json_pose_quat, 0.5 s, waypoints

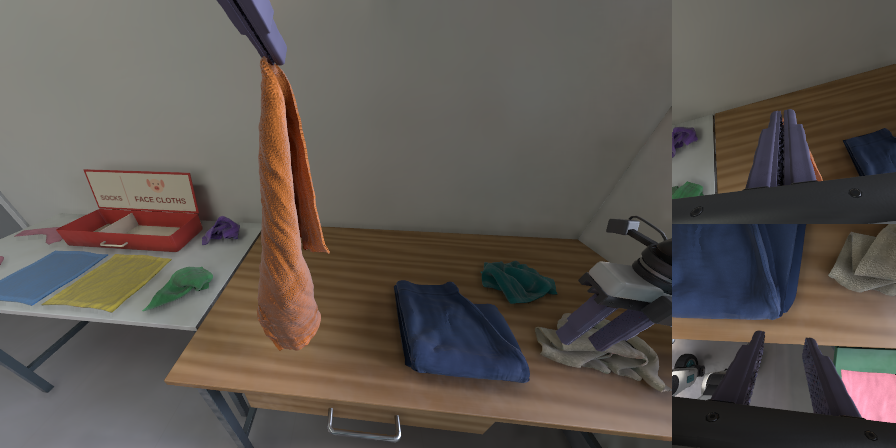R 434 -419 992, 8 3 -100, -11 -99 -4, 43. L 490 114 1422, 81 -14 -57, -17 -99 0, 2. Base. Head 5 32. Camera 159 8 1386, 84 8 -53, 9 -100 0
{"right": {"position": [0.434, -0.419, 0.992], "rotation": [0.016, -0.997, 0.057, -0.040], "gripper": 0.043}, "left": {"position": [0.490, 0.114, 1.422], "rotation": [0.038, 0.883, -0.076, 0.461], "gripper": 0.002}, "base": [0.000, 0.000, 0.000], "head": [0.089, 0.559]}

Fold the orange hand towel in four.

{"right": {"position": [0.434, -0.420, 0.992]}, "left": {"position": [0.523, 0.119, 1.409], "rotation": [0.036, 0.888, -0.077, 0.453], "gripper": 0.000}}
